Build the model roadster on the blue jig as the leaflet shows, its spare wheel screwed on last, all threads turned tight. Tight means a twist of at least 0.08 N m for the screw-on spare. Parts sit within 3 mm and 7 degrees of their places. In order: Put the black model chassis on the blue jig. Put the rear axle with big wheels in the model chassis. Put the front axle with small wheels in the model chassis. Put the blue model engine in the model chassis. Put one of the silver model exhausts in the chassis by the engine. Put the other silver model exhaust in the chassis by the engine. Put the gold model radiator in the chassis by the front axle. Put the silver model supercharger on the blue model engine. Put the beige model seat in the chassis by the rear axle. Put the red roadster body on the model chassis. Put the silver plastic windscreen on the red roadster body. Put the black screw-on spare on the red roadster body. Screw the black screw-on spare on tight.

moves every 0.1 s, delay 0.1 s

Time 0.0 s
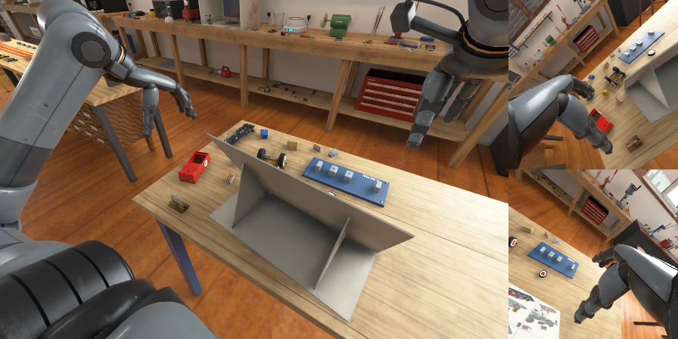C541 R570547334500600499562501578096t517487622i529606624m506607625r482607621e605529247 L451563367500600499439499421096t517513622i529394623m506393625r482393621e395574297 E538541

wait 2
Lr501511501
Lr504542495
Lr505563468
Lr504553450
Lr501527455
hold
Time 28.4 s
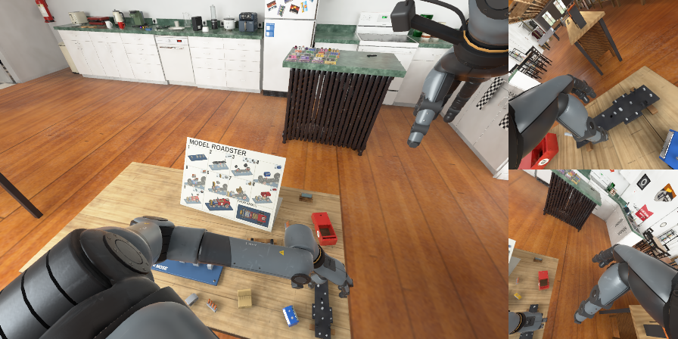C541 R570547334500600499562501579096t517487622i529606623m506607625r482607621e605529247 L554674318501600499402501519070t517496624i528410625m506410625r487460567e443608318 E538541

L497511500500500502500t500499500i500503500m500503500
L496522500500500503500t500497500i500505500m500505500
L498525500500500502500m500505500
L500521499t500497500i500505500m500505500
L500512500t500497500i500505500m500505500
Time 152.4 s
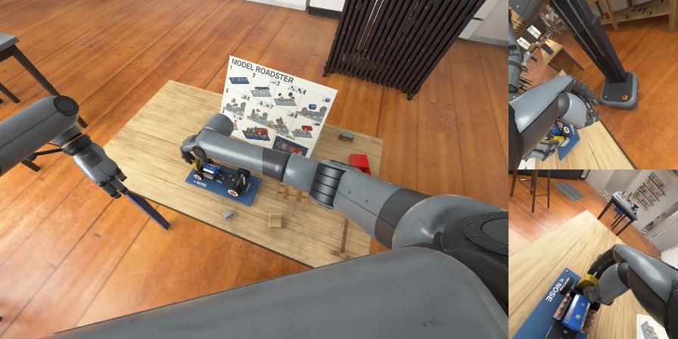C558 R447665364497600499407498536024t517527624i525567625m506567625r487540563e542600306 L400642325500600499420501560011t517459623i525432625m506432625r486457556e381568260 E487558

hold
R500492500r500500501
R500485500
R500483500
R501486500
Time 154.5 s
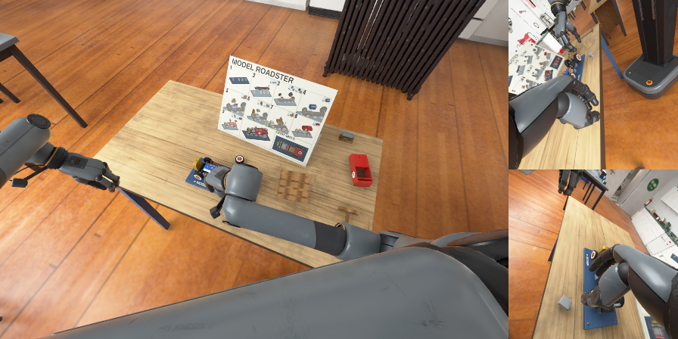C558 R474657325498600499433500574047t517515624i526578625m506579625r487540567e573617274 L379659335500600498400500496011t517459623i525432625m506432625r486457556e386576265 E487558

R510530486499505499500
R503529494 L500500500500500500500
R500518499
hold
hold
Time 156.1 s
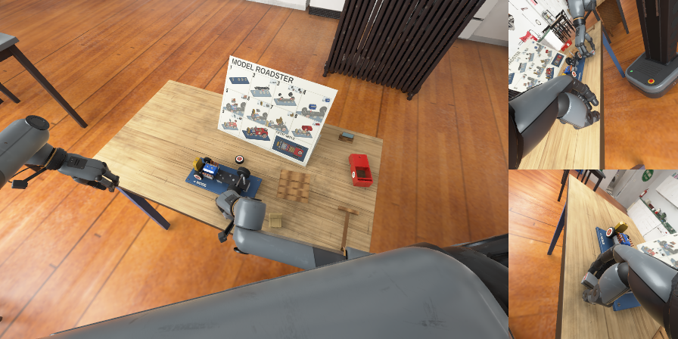C558 R477680320498600499438500579033t517521624i526570625m506572625r487540567e574619263 L379659335500600499400500495011t517459623i525432625m506432625r486457556e386576264 E487558

R500499500t500504500i499493499m500495500
Rt500504500i499493500m500495500
Rt500505500m500495500
Rt499500500i500499500m500495500
Rt500499500i500501499m500495500
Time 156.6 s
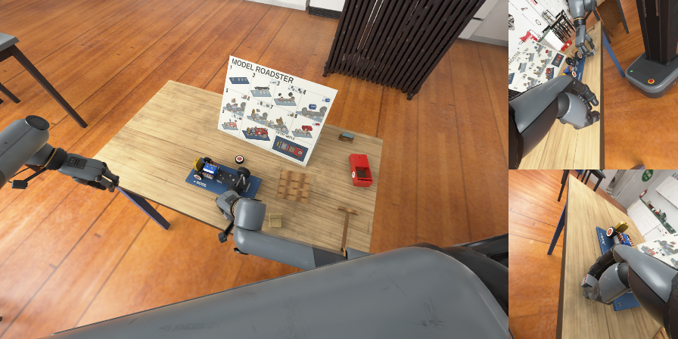C558 R477680320498600499438500579019t517527624i525560625m506564625r487540567e574619263 L379659335500600499400500495011t517459623i525432625m506432625r486457556e386576264 E487558

Rt500503499i500496499m500499499
Rt502518495i499490497m500495497r500500498
Rt503531489i499484494m500489494r500500497
Rt505538483i498480491m500484492
Rt505536484r500500497
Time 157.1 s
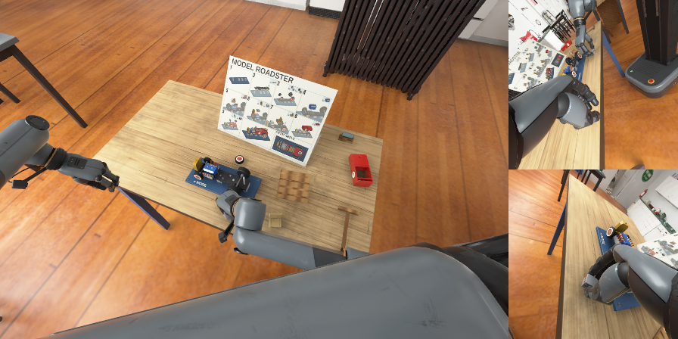C558 R477680320498600499438500579014t516529623i525558625m506561624r487540565e574619263 L379659335500600499400500495011t517459623i525432625m506432625r486457556e386576264 E487558

Rr500500497
R500497500t506534485i498480491
R500485500r500500497
R499472502500502500500
R497463506500505500500
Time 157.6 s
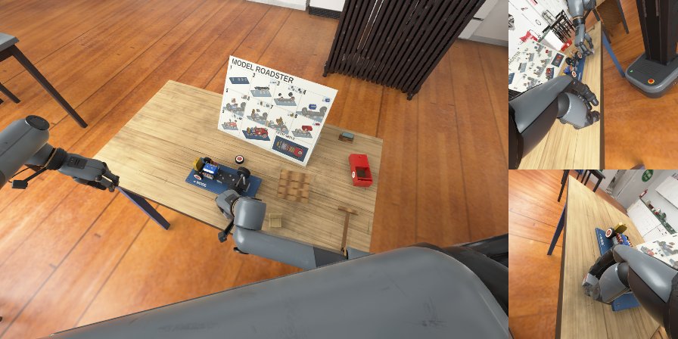C558 R477679320498600499438500579012t516531623i524558625m506560624r487540561e575619263 L379659335500600499400500495011t517459623i525432625m506432625r486457556e386576264 E487558

R495460510500508500500r500501497e491502507
R492465516500513500500e482503508
R490473521500516499500
R489481523500517499500
R489487522500518500500i498479491r500501499
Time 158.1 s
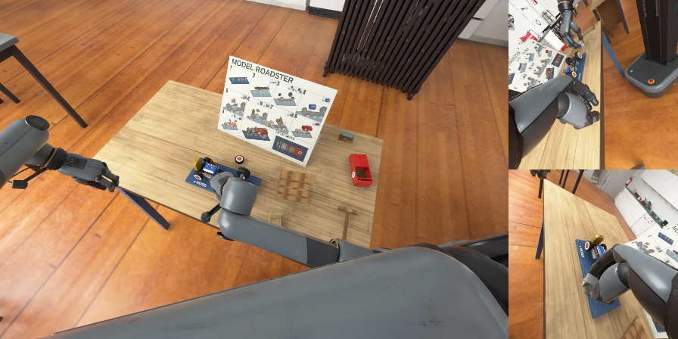C558 R474659327498600499454500589012t516531623i524558625m506560624r487541557e567620266 L379659335500600499400500495011t517459623i525432625m506432625r486457556e386576264 E487558

R490491522500518500500e473500516 L500500500
R490493522500518499500e478496524
R490496523500517499500e478493526
R489497523500517500500e478491525
R489497523500518500500e478489525
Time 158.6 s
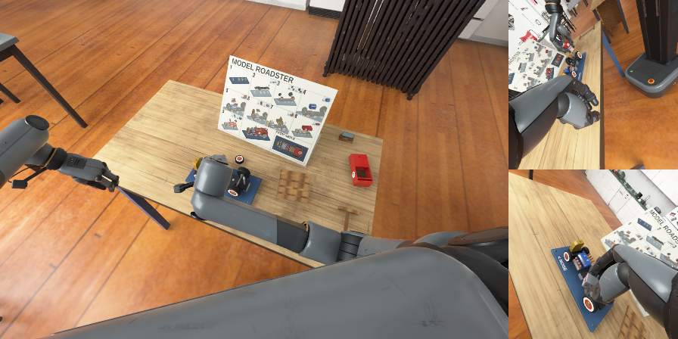C558 R468654340499600499487501599012t516531623i524558625m506560624r486542556e552619276 L379659335500600499400500495011t517459623i525432625m506432625r486457556e386576264 E487558

R490498522500518500500e477488524
R490498522500517500500e477486523
R490498522500517500500e476485522
R490498523500518500500e472484518
R490501521500517500500e473483516
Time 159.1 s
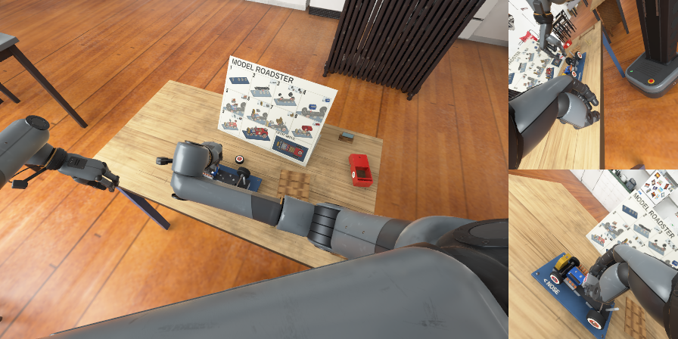C558 R462653352499600499521501598012t516531623i524558625m506560624r486542556e540612289 L379659335500600499400500495011t517459623i525432625m506432625r486457556e386576264 E487558

R493511514500511500500e483486513
R497519507500506500500e493491510
R500514503
hold
hold
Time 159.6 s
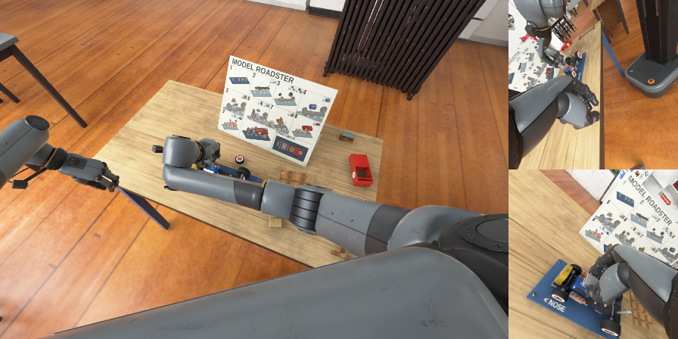C558 R459659359499600498539502592012t516531623i524558625m506560624r486542556e531606295 L379659335500600499400500495011t517459623i525432625m506432625r486457556e386576264 E487558

hold
hold
R500503500503503501500
R500505501505505502500
R500506501506506502500
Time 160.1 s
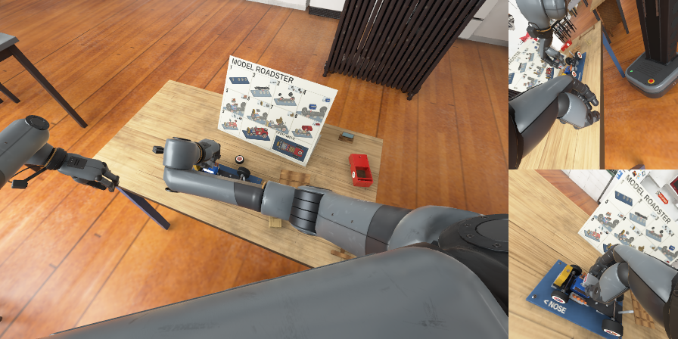C558 R459660359498600501541500591012t516531623i524558625m506560624r486542556e531606295 L379659335500600499400500495011t517459623i525432625m506432625r486457556e386576264 E487558

R500505500506506502500t507534485i498478490m500485493r500501500e500499501
hold
R500501500
R500503500
R500505500e500498503
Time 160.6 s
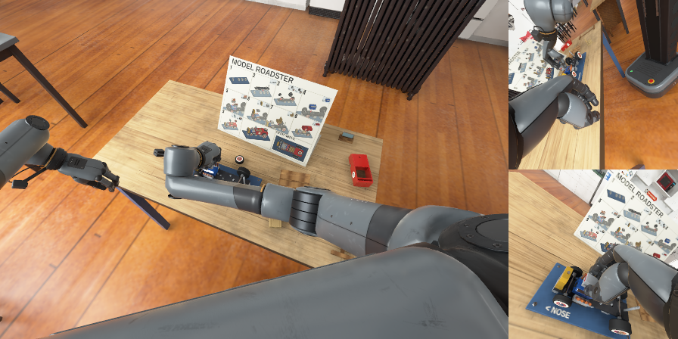C558 R459662360496600508547495588012t517530623i524558625m506560624r486543556e531606295 L379659335500600499400500495011t517459623i525432625m506432625r486457556e386576264 E487558

R500506500e500498503
R501505500e500500501
R501503500
hold
Rm500487494
